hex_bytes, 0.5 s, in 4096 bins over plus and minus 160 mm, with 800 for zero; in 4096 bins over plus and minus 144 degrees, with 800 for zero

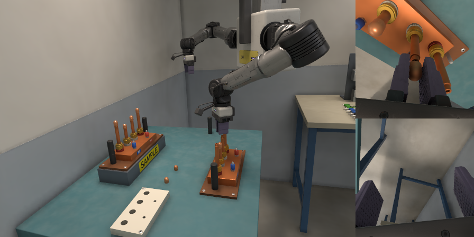R 61 196 1636, 0 100 0, -19 0 98, 94. L 151 354 926, 0 100 0, -19 0 98, 17. Base. Camera 519, -2 30 95, 100 8 0

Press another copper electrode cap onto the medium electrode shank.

8008008008008008000007FA7FD900800800800FEB800800800
